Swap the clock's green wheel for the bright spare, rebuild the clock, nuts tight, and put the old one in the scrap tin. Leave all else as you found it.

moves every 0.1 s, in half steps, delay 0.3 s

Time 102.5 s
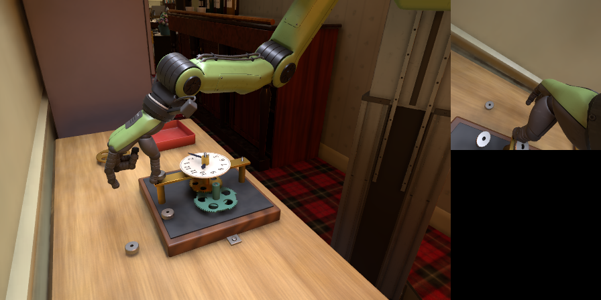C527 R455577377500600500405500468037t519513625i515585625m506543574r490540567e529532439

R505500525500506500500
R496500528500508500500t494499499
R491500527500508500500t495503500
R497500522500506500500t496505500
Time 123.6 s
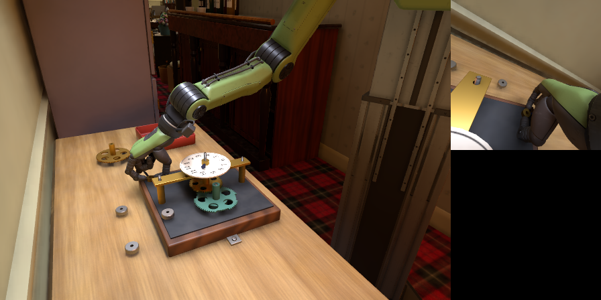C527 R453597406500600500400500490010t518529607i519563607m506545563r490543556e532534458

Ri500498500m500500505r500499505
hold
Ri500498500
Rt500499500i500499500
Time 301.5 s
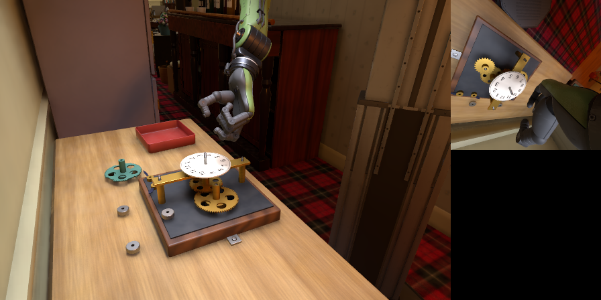C527 R489554393421529446556571457013t517526605i518566605m506544573r490540565e525483488

R487484462474556466500r500500501
R485484462472556466500i499506502m500500501r500500501
R485484462472556468500t500498501
R483486462472556468500
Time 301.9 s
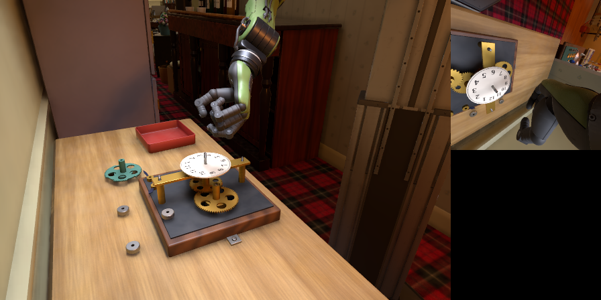C527 R487551386413542474546549426009t517529605i518562606m506543573r490540565e528492482

R483486462472556468500
R482488463472556468500
R480488465472556468500
R478490465474556468500
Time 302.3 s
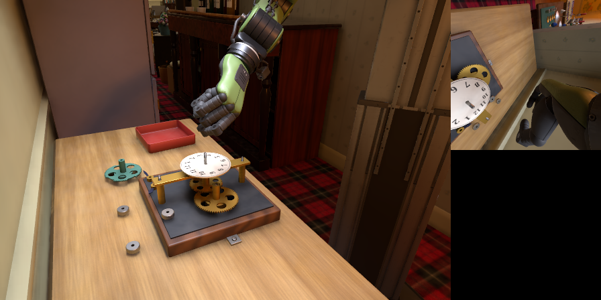C527 R484548379420560498520524405016t517525606i517568608m506543574r490540566e531501473

R478490467474556470500
R478492467472556470500
R478494467472556470500
R478496469474558470500
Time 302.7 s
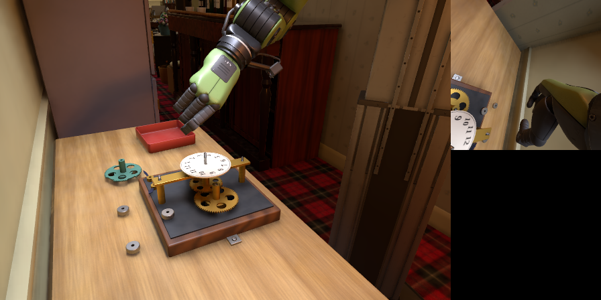C527 R480547373439578514483504402016t517525607i517568608m506543574r490540566e531508461

R478496469474558470500
R478496469473558472500
R477498471475558475500
R479500473477556475500
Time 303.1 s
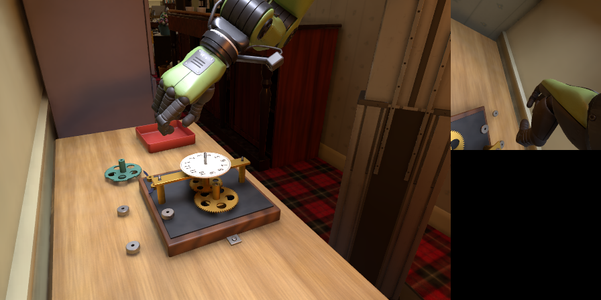C527 R477546366464592517445494417016t517525607i517568608m506543574r490540566e530511448

R483502478478550479500
R486502480482542484500
R490502487487530488500
R493500491491522493500
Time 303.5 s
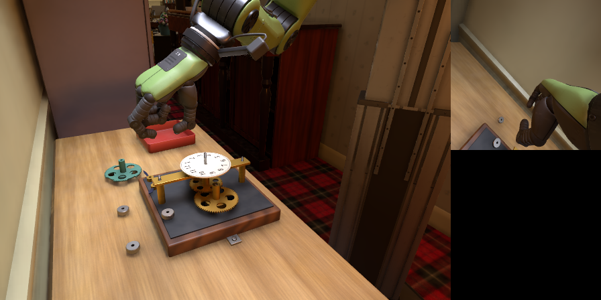C527 R474547360489599509415495448016t517525607i517568608m506543574r490540566e527512436

R496500498
hold
R500500500500500500500
hold
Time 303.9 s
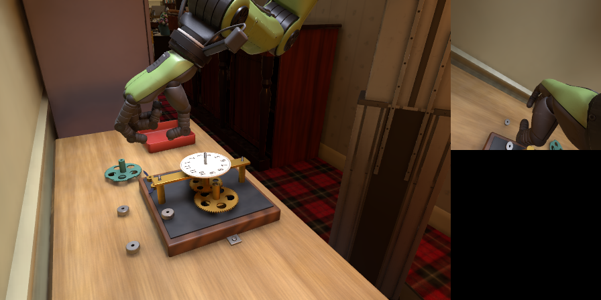C527 R472547356500600501405500470016t517525607i517568608m506543574r490540566e526512430

B500500499
B500500490
B500500473
R500500502 B500500453
B500500440
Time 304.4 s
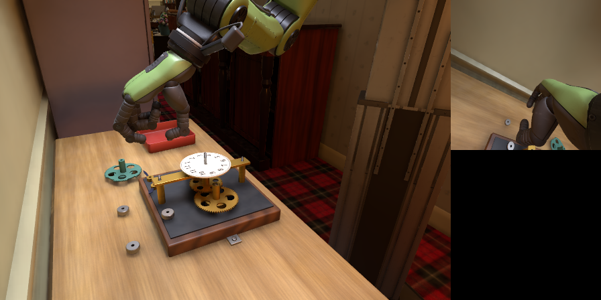C527 R472547356500600500404500472016t517525607i517568608m506543574r490540566e526511430

R499500504 B500500435
R500500502 B500500437
B500500447
B500500463
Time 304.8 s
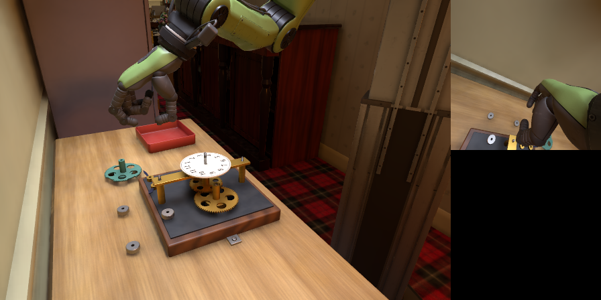C527 R463547376500600500401500485016t517525607i517568608m506543574r490540566e527511440

R500498498 B500500483
hold
R501498496
hold
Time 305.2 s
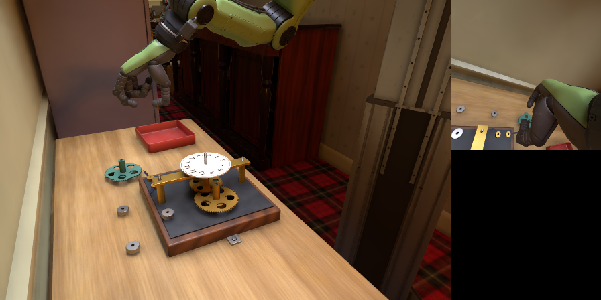C527 R457547398500600500400500499016t517525607i517568608m506543574r490540566e530511454

hold
hold
hold
R500508500e500508500
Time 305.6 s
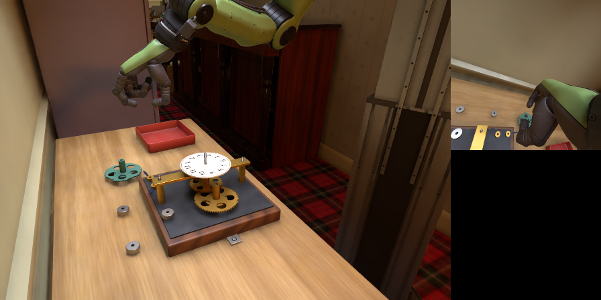C527 R457547397500600500400500498016t517525607i517568608m506543574r490540566e530511454

R500522498e500522500
R500540500e500538500
R500552500e502546500
R500556500e502548500
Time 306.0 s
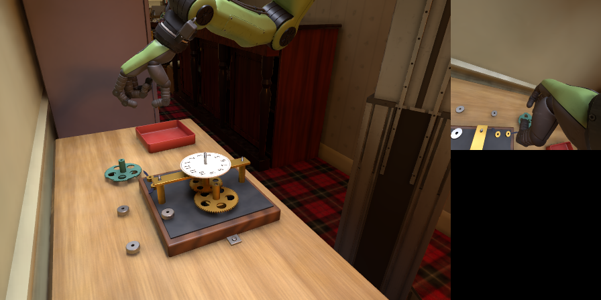C527 R457548397500600500400500498016t517525607i517568608m506543574r490540566e530512454

R502552498e502548500
R502548498e500546500
R502544498e500546500
R500538500e498544500
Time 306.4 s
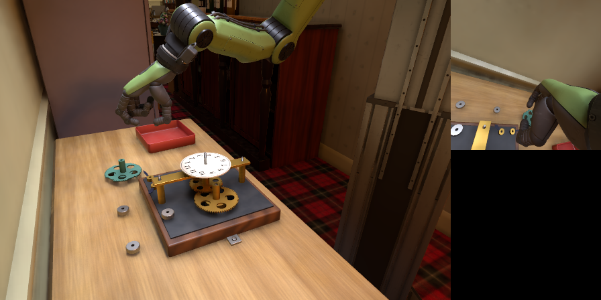C527 R457559398500600500400500498016t517525607i517568608m506543574r490540566e530521454

R500524500e496534499
hold
hold
hold
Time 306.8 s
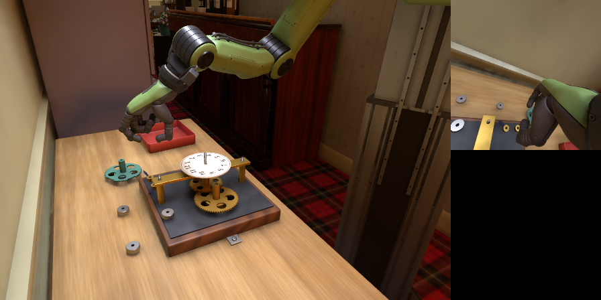C527 R457568398500600500400500498016t517525607i517568608m506543574r490540566e530530454

hold
hold
R500512500500498500500
R500524500500496500500
R500540500500494500500
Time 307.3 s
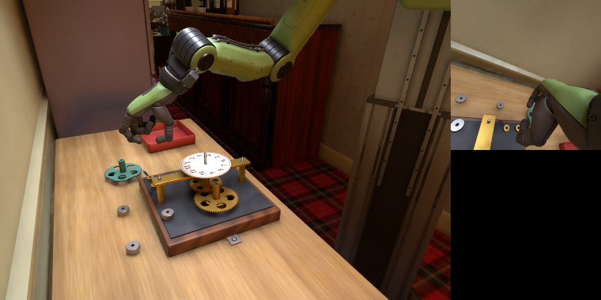C527 R458568397500600500400500498016t517525607i517568608m506543574r490540566e530532454

R500552500500492500500
R500566502500488500500
R500572502500488500500
R500568502500488500500
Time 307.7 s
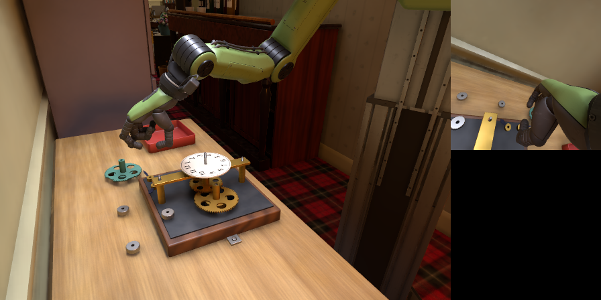C527 R457572397500600500400500496016t517525607i517568608m506543574r490540566e531533454

R500558500500490500500
R500544500500492502500
R500528500
R500514500500498500500
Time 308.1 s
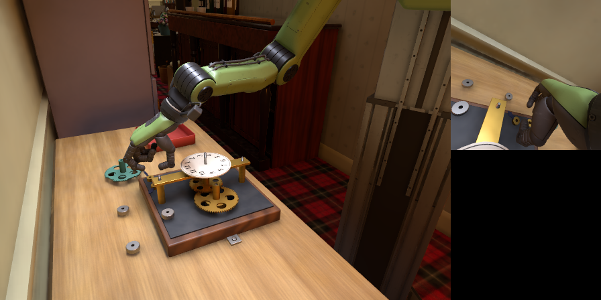C527 R457586398501600500401501488016t517525607i517568608m506543574r490540566e534535454

hold
R500500500
hold
hold
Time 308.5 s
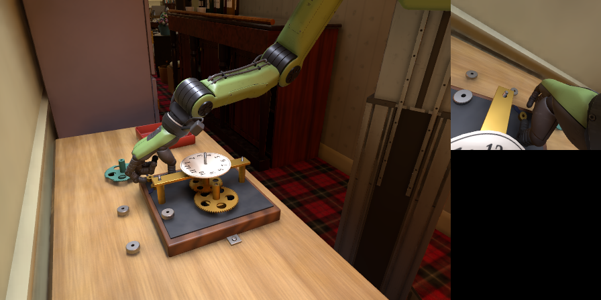C527 R457593398500600500401500484016t517525607i517568608m506543574r490540566e535535453

R500506500
R500514502500498500500
R500518500
R500518500500496500500
hold
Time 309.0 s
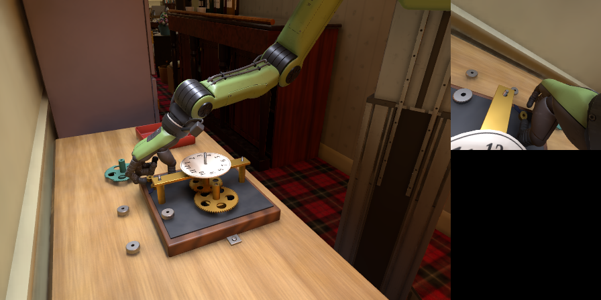C527 R457594398500600500401500483016t517525607i517568608m506543574r490540566e535535452

R500504500
hold
hold
Rt501505500i501495500
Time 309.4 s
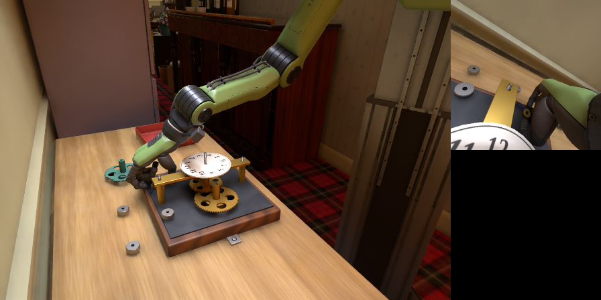C527 R457597398500600500402500481016t517525607i517568608m506543574r490540566e536536452

hold
Ri500495500
Ri500495500
Rt500501500i500495500
Rt500502500i501495500
Rt500503500i501495500
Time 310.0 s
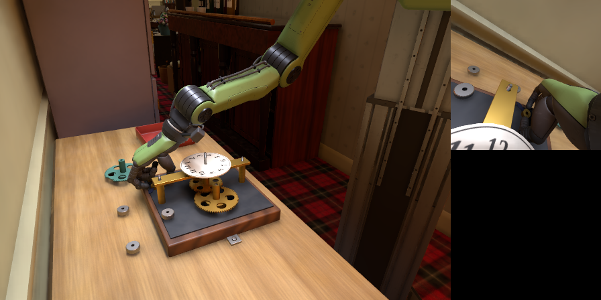C527 R457597398500600500402500482009t518530607i518564608m506543574r490540566e535535452

Ri500499500
Rt500501499i500498499
Rt500503497i500496497m500500497r500500497
hold
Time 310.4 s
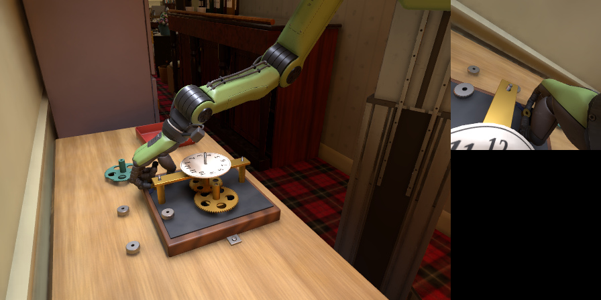C527 R457597398500600500402500482005t518531607i519559608m506543574r490540566e535535452

Rt501505498i501495498m500500497r500500497
R502492500500502500500t500504499m500500497r500500497
R500480500500504500500m500500497
R500464500500506500500m500500497r500500497
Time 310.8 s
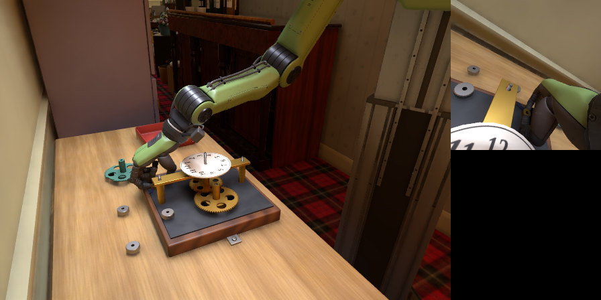C527 R457597398500600500402500482004t518532606i518559607m506544571r490540563e536536452

R500454500500508500500m500500497r500501497
R500448500500508500500
R500446500500510500500m500500497r500501497
R504446499500508500500
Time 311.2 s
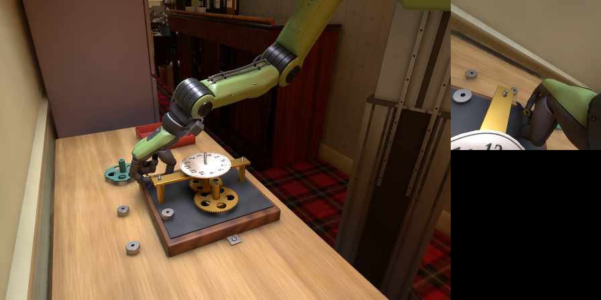C527 R457592398500600500401500485004t518533606i518559608m506544568r490540560e535535453

R510446497500508500500
R529452498500502500500m500501498r500501499
R551460494500496500500
R575468493500486500500
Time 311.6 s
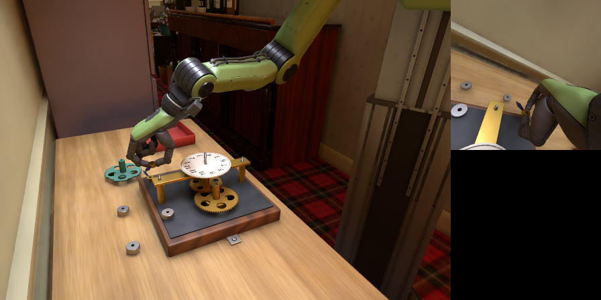C527 R458581398500600500400500491004t518533606i518559608m506544565r490541557e534534455

R592470490500480500500
R594476490500476498500
R586486489500476498500
R568498490500480498500
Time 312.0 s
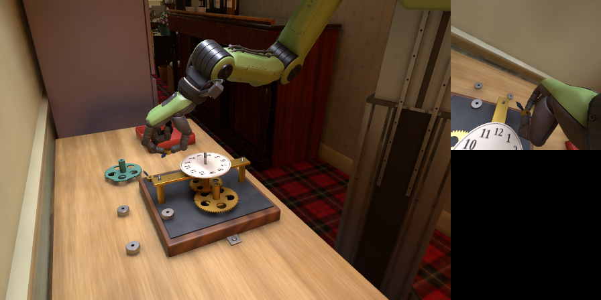C527 R469573397500600500401500486004t518533606i518559608m506545563r490542556e537535459

R547506492500484498500
R527508493500490498500
R513506496
R504502499500498500500
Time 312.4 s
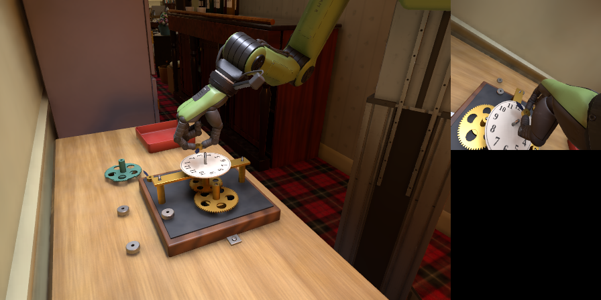C527 R485570396500600500404500471004t518533606i518559608m506545563r490542556e547538464

hold
hold
R500502500500498500500
R500502500500498502500
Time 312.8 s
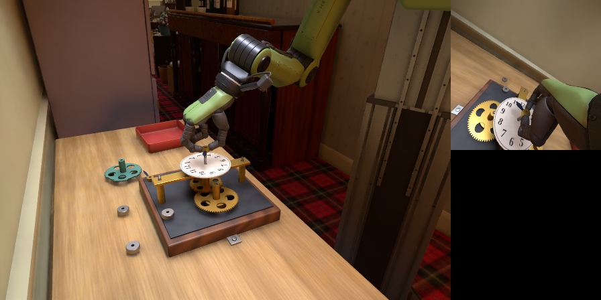C527 R488571395500600500406500467004t518533606i518559608m506545563r490542556e550539464

R500502500500496502500
R498502502499496504500
R498506502500496502500
R500508502500496502500
R502508500
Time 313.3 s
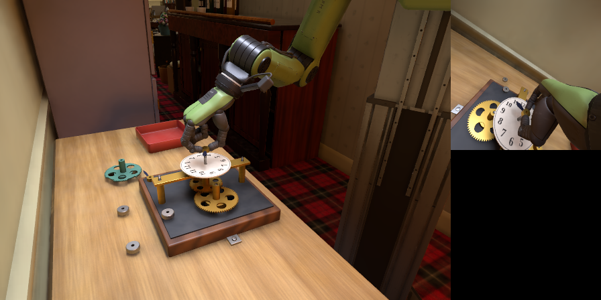C527 R488571395499600500406499466004t518533606i518559608m506545563r490542556e550539465

R500508500500498500500
hold
R500502500
hold
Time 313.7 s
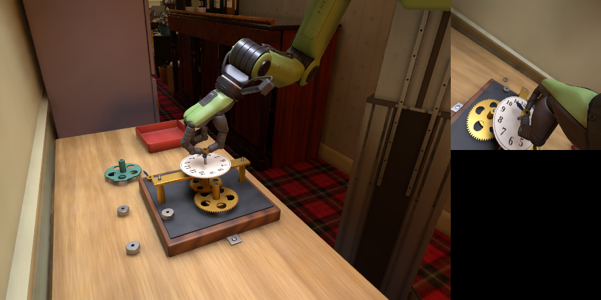C527 R487573396498600500407498463004t518533606i518559608m506545563r490542556e551538466

hold
R500504500500498500500
R500510500500496502500
R500512500500496502500
R500512500500496502500
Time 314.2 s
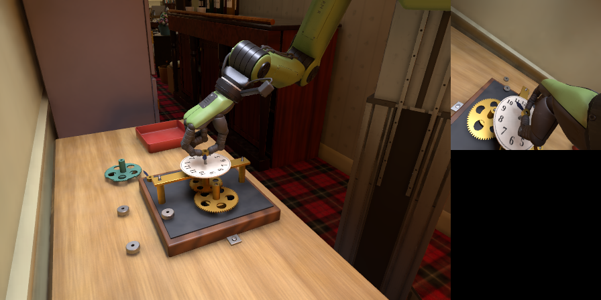C527 R487573396498600500407498463004t518533606i518559608m506545563r490542556e551538466

hold
hold
hold
R502508500500498500500
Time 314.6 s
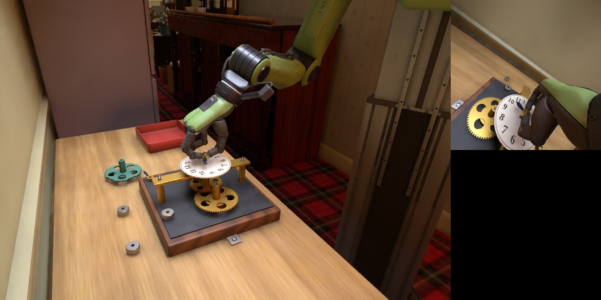C527 R487576396497600500408497461004t518533606i518559608m506545563r490542556e552538467

R502514500500496502500
R502516500500496502500
R500514500500496500500
hold
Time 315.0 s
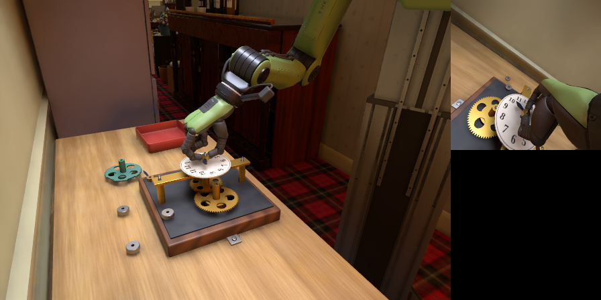C527 R487576396496600500409497460004t518533606i518559608m506545563r490542556e552539467

hold
R500500500500500500500
hold
Rt501502499i501496498r500501500
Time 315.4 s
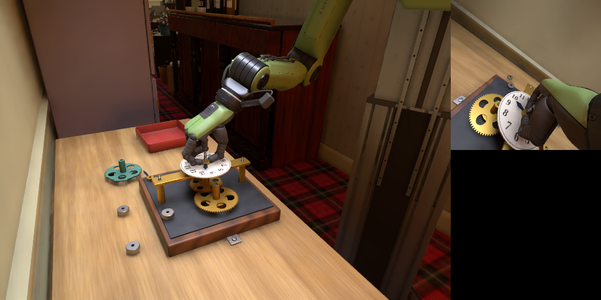C527 R487579396496600500410496457004t518533606i518559608m506545563r490542556e553539467

Rt500501499i500498499r500501500
Rt500499500i500501500r500499500
Rt500498500i500502500r500499500
Rt500496501i500503500
Rt499495501i499504500
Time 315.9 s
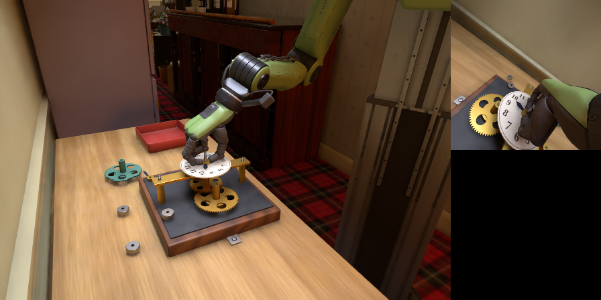C527 R487579396496600500410496458004t518533606i518559608m506545563r490543556e553539467

Rt499492500i499508499m500499505r500499504
Rt499492500m500500506r500499505
Rt499493500m500500507r500500507
Ri500501500m500500506r500499506
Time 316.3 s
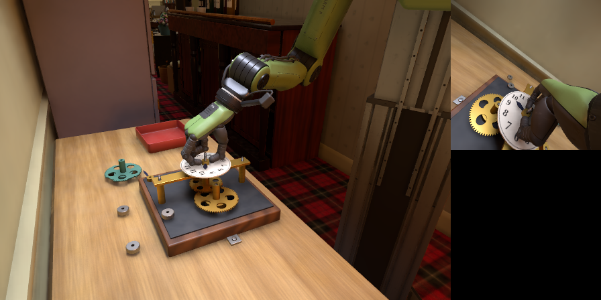C527 R487579396496600500410496458009t518530607i518562608m506545563r490542556e553539467

Rm500499505
hold
Rr500500501
Rt501500500r500500501
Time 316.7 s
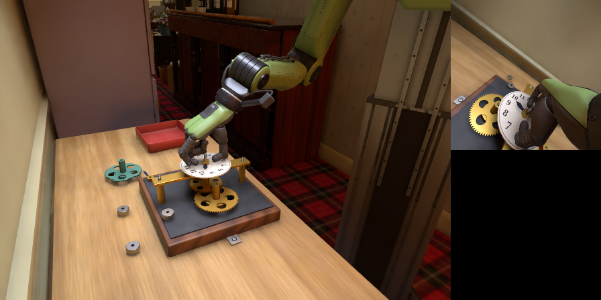C527 R487579396496600500410496458020t517522606i517569607m506544571r490541563e553539467

Rt501501500
R500498500
R500486500500502500500t500502500
R496474501500506500500t500502500
R481472506500512500500t500503500
R465478510500518500500
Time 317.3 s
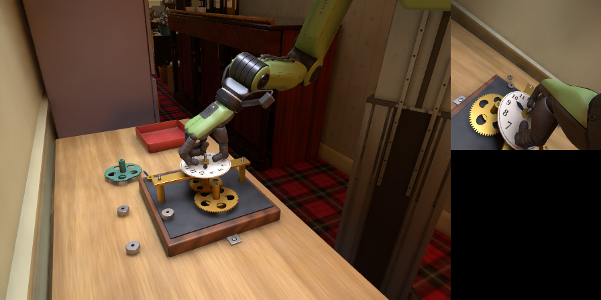C527 R487579396496600500409496458019t517522606i517569607m506543574r490540566e553539467

R445490517500526498500
R429502523500532498500
R416512526500534498500
R410520529500534498500
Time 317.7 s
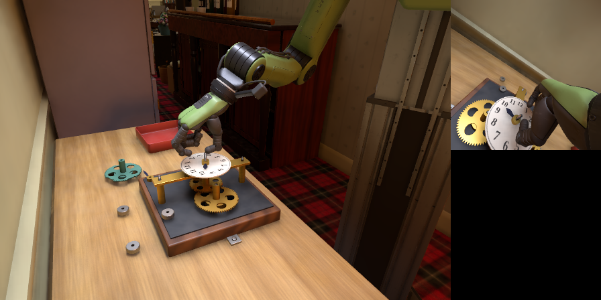C527 R482574397496600500406496467016t517525606i517569607m506543574r490540566e549538467

R414538527498528498500
R424556525498520498500
R443564521
R460560517
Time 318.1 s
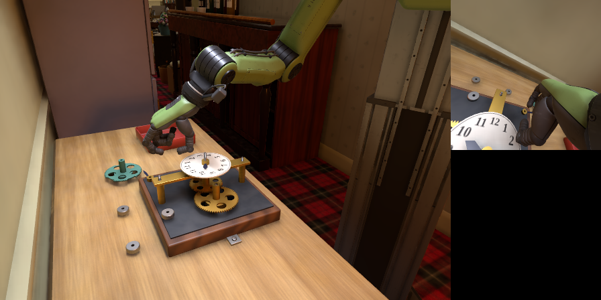C527 R465577402499600500401499490016t517525606i517569607m506543574r490540566e539535463

R474548511
R483532508
R492516503
hold
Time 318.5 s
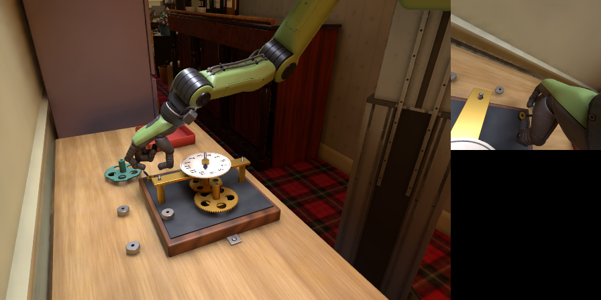C527 R455590406500600500400500496016t517525606i517569607m506543574r490540566e534534458

hold
hold
R500506502500498500500
R500514502
R500518502500498500500
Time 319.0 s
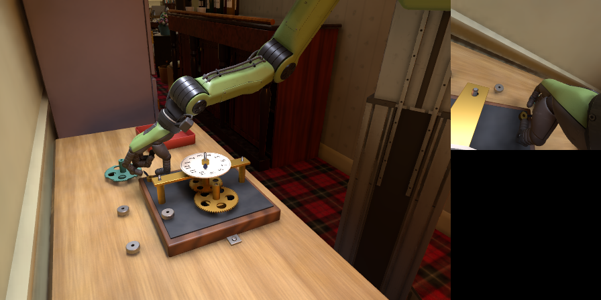C527 R453593406500600500400500496016t517525606i517569607m506543574r490540566e533533457

R500516500500498500500
R500510500
hold
hold
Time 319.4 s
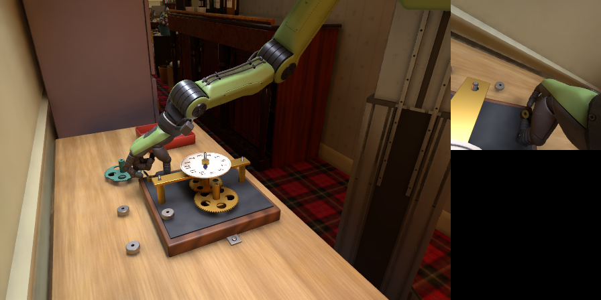C527 R453596407500600500400500494016t517525606i517569607m506543574r490540566e533534456

Rt500503500i500496500
Rt500504500
Ri500496500
Rt500503500i500496500
Ri500496500
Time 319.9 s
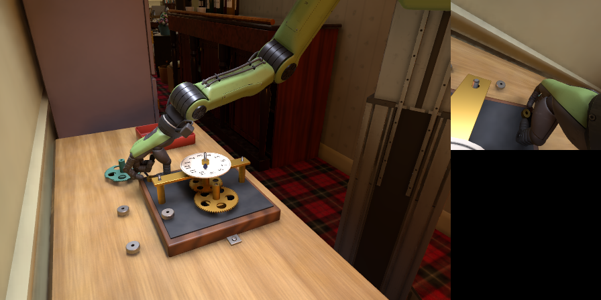C527 R453597407500600500400500494014t517527606i517567607m506543574r490540566e533534456

Rt500502500i500496500
Rt500502500i500495500
Rt500503500
Ri500498500
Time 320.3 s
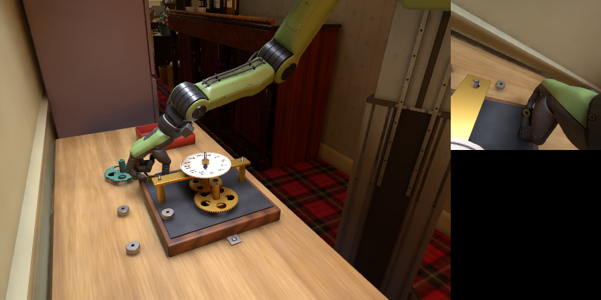C527 R453597407500600500400500494008t517530606i518562607m506543574r490540566e533534456

Rt500501499i500499499
Rt501503498i501496498m500500497r500500497
hold
Rt501505498i501495498m500500497r500500497
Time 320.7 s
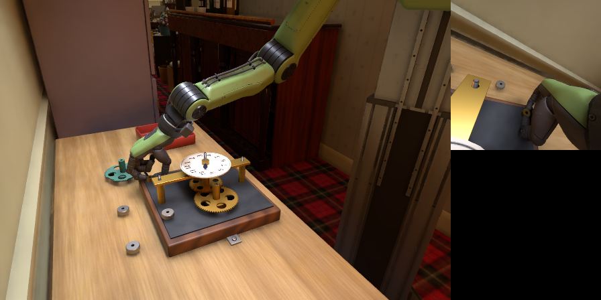C527 R453597407500600500400500494005t517532607i518560608m506543574r490540566e533534456

Ri501495498m500500497r500500497
R502498500m500500497r500500497
R502488500500502500500m500500497
R502476500500504500500m500500497r500501497
